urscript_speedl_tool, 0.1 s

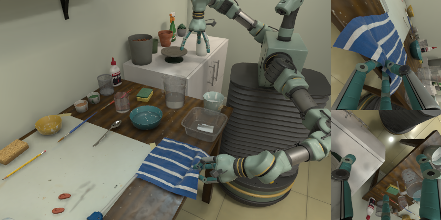R 164 436 1242, 0 100 0, -29 0 -96, 142, tips 0 -82 147, 71 41 147, -71 41 147. L 109 647 570, -76 50 42, -44 -87 24, 5, tips 0 4 148, 12 -7 148, -11 -7 148. Camera 679, -1 57 82, 100 1 0

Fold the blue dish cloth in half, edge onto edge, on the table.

speedl(in_tool([0.000, 0.000, 0.000, 0.00, 0.00, 0.00]), a=5) # right
rq_move(0) # right
set_thumb([0.000, 0.000, 0.000]) # right
set_index([0.000, 0.000, 0.000]) # right
set_middle([0.000, 0.000, 0.000]) # right
speedl(in_tool([-0.002, 0.042, 0.019, 0.63, -0.02, -0.02]), a=5) # left
rq_move(255) # left
set_thumb([0.000, 0.000, 0.000]) # left
set_index([0.000, 0.000, 0.000]) # left
set_middle([0.000, 0.000, 0.000]) # left
